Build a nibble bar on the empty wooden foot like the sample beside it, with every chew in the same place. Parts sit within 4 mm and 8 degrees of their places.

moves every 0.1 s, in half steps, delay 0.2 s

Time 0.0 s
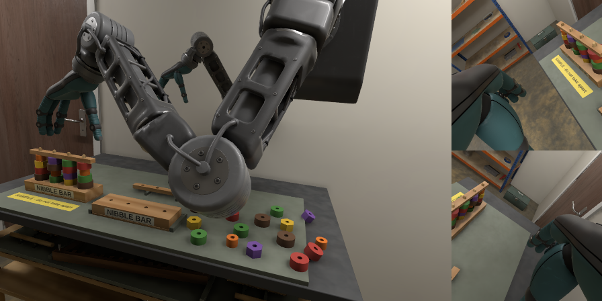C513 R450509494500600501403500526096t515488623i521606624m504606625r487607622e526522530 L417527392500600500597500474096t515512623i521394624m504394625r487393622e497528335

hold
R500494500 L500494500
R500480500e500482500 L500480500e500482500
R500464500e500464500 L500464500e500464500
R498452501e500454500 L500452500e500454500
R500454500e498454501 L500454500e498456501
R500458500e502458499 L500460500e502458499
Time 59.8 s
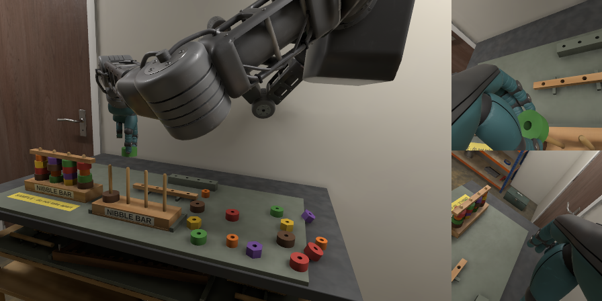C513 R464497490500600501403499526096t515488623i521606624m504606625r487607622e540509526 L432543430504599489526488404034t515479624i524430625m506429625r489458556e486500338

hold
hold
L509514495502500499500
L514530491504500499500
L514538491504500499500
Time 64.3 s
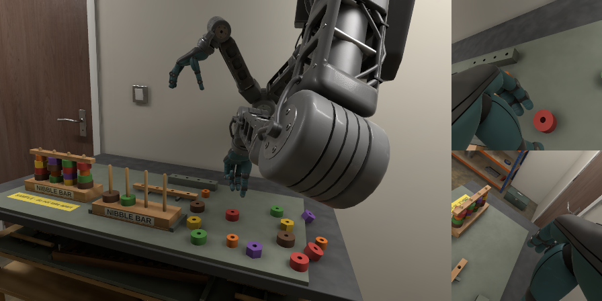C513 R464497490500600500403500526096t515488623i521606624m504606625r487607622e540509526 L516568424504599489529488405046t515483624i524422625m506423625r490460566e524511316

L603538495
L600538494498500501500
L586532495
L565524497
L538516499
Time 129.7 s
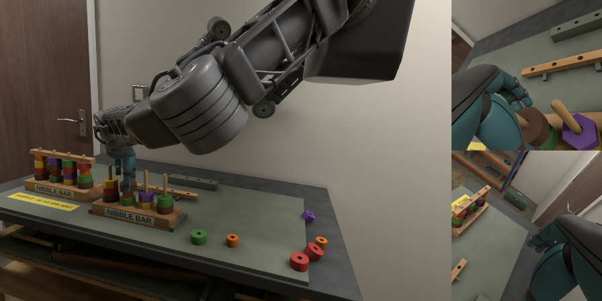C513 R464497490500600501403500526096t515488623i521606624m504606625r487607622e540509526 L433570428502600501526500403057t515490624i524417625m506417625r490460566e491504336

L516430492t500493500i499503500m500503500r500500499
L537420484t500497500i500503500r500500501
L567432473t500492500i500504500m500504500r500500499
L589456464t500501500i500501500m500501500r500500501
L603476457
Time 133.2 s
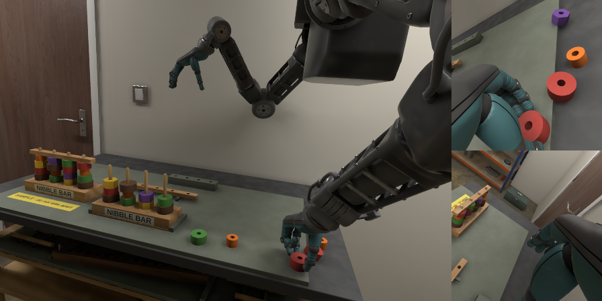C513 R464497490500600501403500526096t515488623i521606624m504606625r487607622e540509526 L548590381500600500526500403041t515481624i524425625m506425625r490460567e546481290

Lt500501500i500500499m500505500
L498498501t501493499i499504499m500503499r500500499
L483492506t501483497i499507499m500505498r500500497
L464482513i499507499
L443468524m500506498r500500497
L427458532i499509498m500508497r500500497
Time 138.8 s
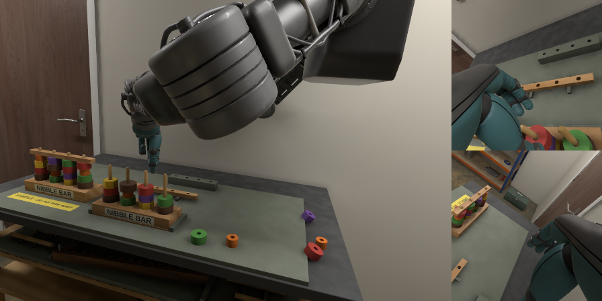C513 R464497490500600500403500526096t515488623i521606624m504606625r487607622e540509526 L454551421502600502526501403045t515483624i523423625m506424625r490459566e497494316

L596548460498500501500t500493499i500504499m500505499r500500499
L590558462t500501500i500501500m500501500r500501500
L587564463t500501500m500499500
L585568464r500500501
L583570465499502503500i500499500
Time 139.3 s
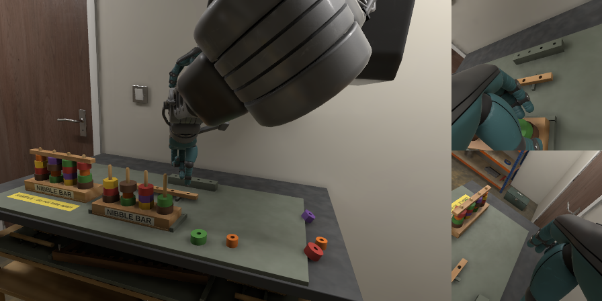C513 R464497490500600500403500526096t515488623i521606624m504606625r487607622e540509526 L479557410501600501526500403035t515478624i523427625m506428625r490460565e510488303

L581570465
L581568465
L568558470
L552542478
L529524487
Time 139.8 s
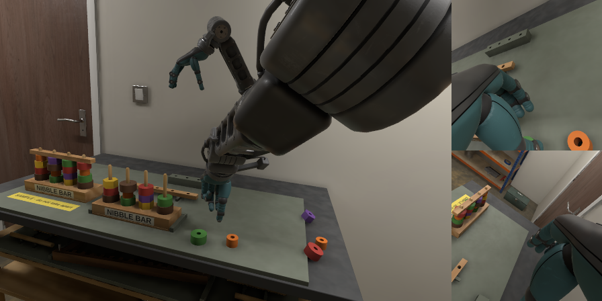C513 R464497490500600500403500526096t515488623i521606624m504606625r487607622e540509526 L501576401500600500525500403040t515481624i523426625m506425625r490460566e521488297

hold
hold
L498500501
Le494498500
hold
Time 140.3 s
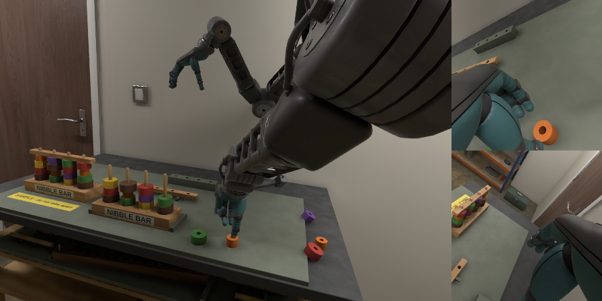C513 R464497490500600501403500526096t515488623i521606624m504606625r487607622e540509526 L508582397500600500525500403040t515481624i523426625m506425625r490460566e526489296

L500504500
L507518502
L511534502t500495500i500505500m500505500
L509542501
L504538500500498500500i500505500m500505500
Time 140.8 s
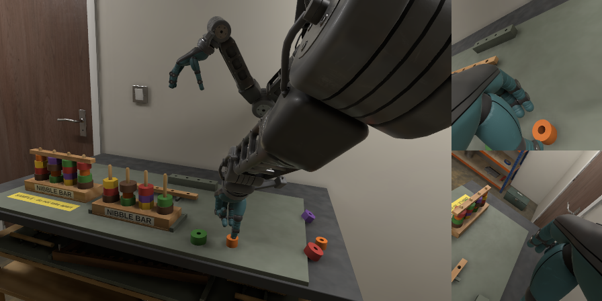C513 R464497490500600501403500526096t515488623i521606624m504606625r487607622e540509526 L508583398500600500525500403040t515481624i523426625m506425625r490460566e525490297

L500522500t500497500i500505500m500505500
Lt500497500i500505500m500505500
Lt500497500i500505500m500505500
Lt500501500i500505500m500501500
Lt500495499i500502499m500502499
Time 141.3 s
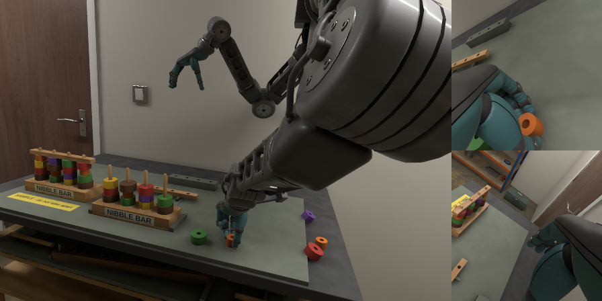C513 R464497490500600501403500526096t515488623i521606624m504606625r487607622e540509526 L510590398500600500526500403026t515475624i523434625m506433625r490460566e527494299

L500498500t501486497i499504499m500505498r500500497
L497494503t502478494i499507497m500509496
L484482508t502479494i499509497m499510496r500500497
L469470514t502479494i499511497m499511496r500500497
L447452524r500500497
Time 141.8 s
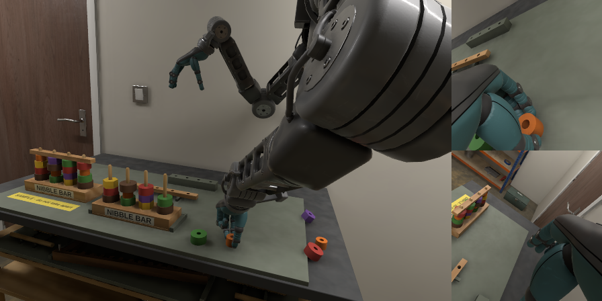C513 R464497490500600501403500526096t515488623i521606624m504606625r487607622e540509526 L509590398500600500526500403022t515473624i524436625m507435625r490460564e527494299

L433438532r500500497
L422426536r500499497
L420426537
L419424539r500499497
L419424539
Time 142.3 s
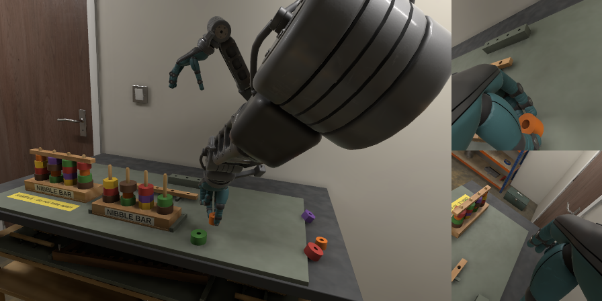C513 R464497490500600501403499526096t515488623i521606624m504606625r487607622e540509526 L495577404500600500526500403022t515473624i524436625m506435625r490459559e518491301

L418424537
L418426537r500499499
L420426539
L425430535
L440446527
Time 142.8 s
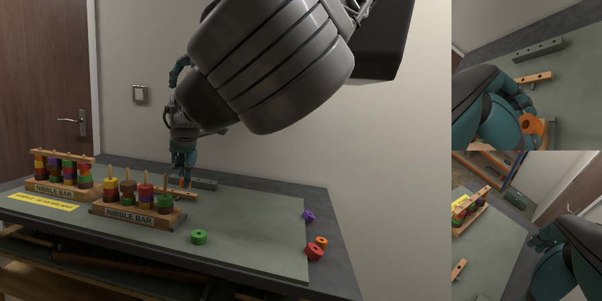C513 R464497490500600501403499526096t515488623i521606624m504606625r487607622e540509526 L474557414500600500526500403022t515473624i524436625m506435625r490458556e506491307

L458462520
L480482510
hold
L499500498
L500500500
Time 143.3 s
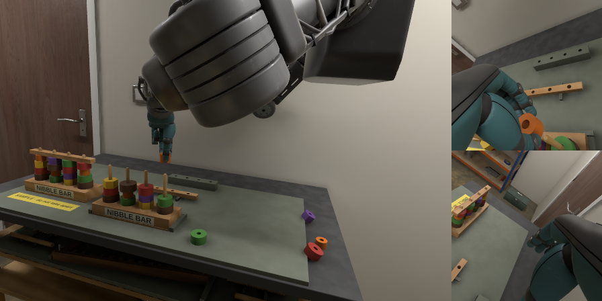C513 R464497490500600501403499526096t515488623i521606624m504606625r487607622e540509526 L461544421500600500526500403022t515473624i524436625m506435625r490457556e498491313

L500504500
L502518499499500498500
L501532497
L501538497501502497500
L502536499
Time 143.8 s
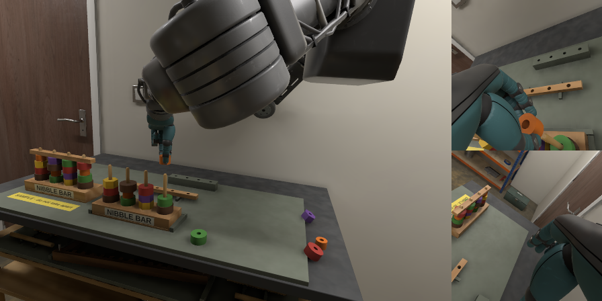C513 R464497490500600501403500526096t515488623i521606624m504606625r487607622e540509526 L461546420501600500526500404022t515473624i524436625m506435625r490457556e498492313

L500532500
L501528502
L500534500
L502544499
L501558497
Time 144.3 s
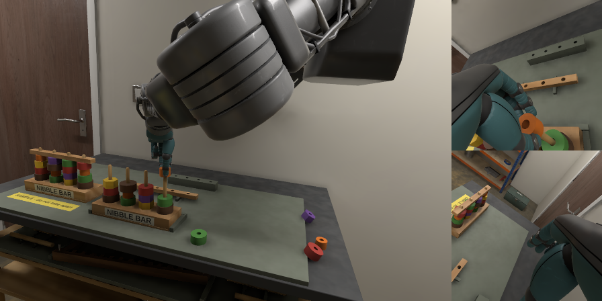C513 R464497490500600501403500526096t515488623i521606624m504606625r487607622e540509526 L461555420502600500525500403022t515473624i524436625m506435625r490457556e499494314

L501564497t501485496i498507498m500507498
L502552499t500496499i499502499m500502499e504512509
L502536499t500501500i500499500m500499500
Lt500503500i501497500m500497500
L500506500t500505500i501494500m500495500
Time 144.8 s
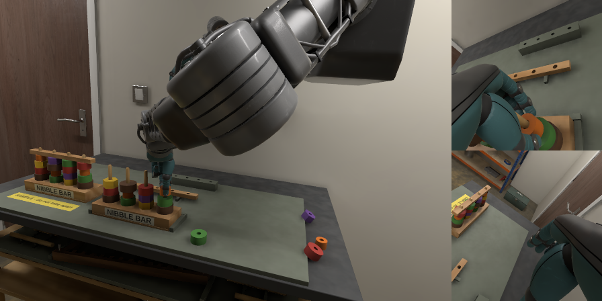C513 R464497490500600501403500526096t515488623i521606624m504606625r487607622e540509526 L461569420502600501525500403024t515474624i524436625m506435625r490457556e501498317

Lt500508500i500490500m500491500r500502505
Lt500505500i499493500m500494500r500501505
Lt500502500r500500506
L502488499r500501505
L503468501r500501505
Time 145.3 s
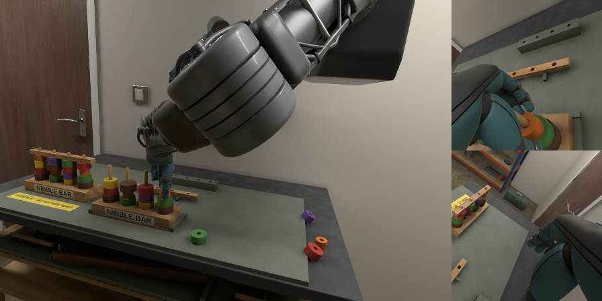C513 R464497490500600501403500526096t515488623i521606624m504606625r487607622e540509526 L461570420502600500525500403040t515481624i524426625m506426625r490459560e501499317

L521454499r500501503
L553452493
L587472487
L604500486
L613520487
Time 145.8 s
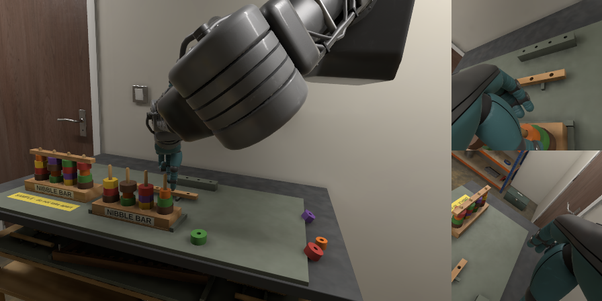C513 R464497490500600500403500526096t515488623i521606624m504606625r487607622e540509526 L469561419501600500525500403040t515481624i524426625m506426625r490460566e502496314

L614528485
L611528484498500501500
L612528486
L613528487
L614528485
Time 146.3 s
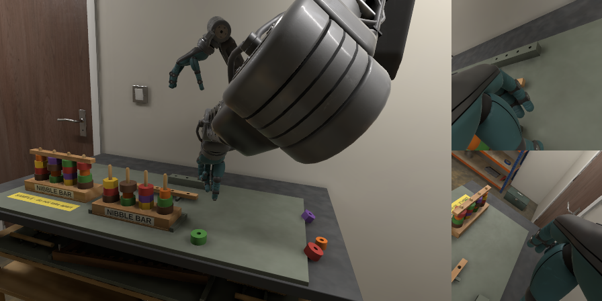C513 R464497490500600500403500526096t515488623i521606624m504606625r487607622e540509526 L497567415501600500526499403040t515481624i524426625m506426625r490460566e514496306

L612526486
L612526486
L612528486501500502500
L612528486e564506493
L612528486
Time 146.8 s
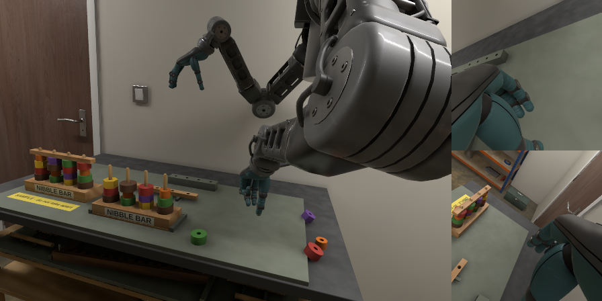C513 R464497490500600500403500526096t515488623i521606624m504606625r487607622e540509526 L527574412501600500525499403040t515481624i524426625m506426625r490460566e530499302

L610528486
L610528486
L608528487
L594522488
L574516491
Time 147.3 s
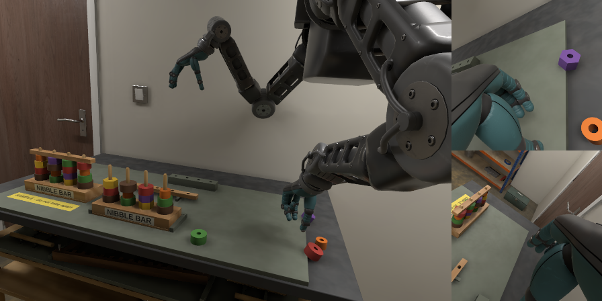C513 R464497490500600500403500526096t515488623i521606624m504606625r487607622e540509526 L556582408500600500525500403040t515481624i524426625m506426625r490460566e548499301

L543510495
L518506497
hold
hold
hold
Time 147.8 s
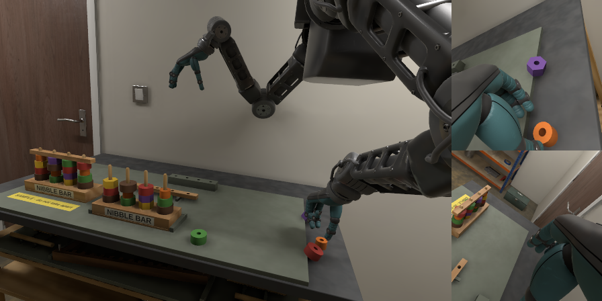C513 R464497490500600501403500526096t515488623i521606624m504606625r487607622e540509526 L570585406500600500525500403040t515481624i524426625m506426625r490460566e559499302

L506516498
L510532498t500495500i500505500m500505500
L508542499e508514514
L504538500t500495500i500505500m500505500e503514514
L500524500t500496500i500505500m500505500e501510508
Lt500496500i500505500m500505500e501504504
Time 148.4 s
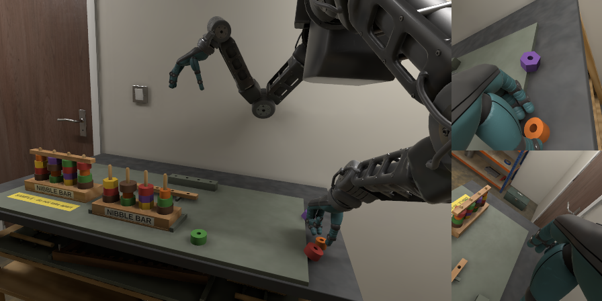C513 R464497490500600501403500526096t515488623i521606624m504606625r487607622e540509526 L571590406500600500525499403033t515478624i524429625m506429626r490460566e561500304

Lt500496500i500505500m500505500
L500500500t500501500i500505500m500501500
L500498500t500495499i500502499m500503499
L496480500t501486496i499505498m500506497r500500498
L488460502t502479494i499507497m500509496r500500497
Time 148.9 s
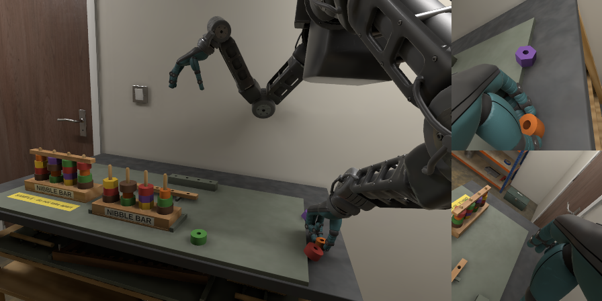C513 R464497490500600501403500526096t515488623i521606624m504606625r487607622e540509526 L571593406500600500525500403025t515475625i524436626m506435626r490460566e561501305

L460448507t501484496i499506498m500507497r500500497
L428446512i499507498m500508497r500500497
L401452516r500500497
L394458519t501484496r500500497
L392462519i499508498r500499497e423504501
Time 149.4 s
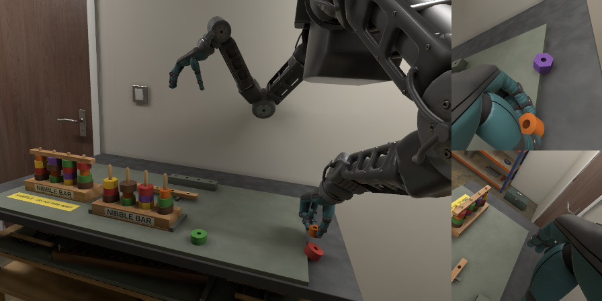C513 R464497490500600501403500526096t515488623i521606624m504606625r487607622e540509526 L563584407500600500525500403022t515473624i524436625m506435625r490460562e555499302

L389464518t502483495r500499497
L389464518
L391464518t502482495i498508498m499509497r500499498
L392464519
L391466518t502482495r500499499
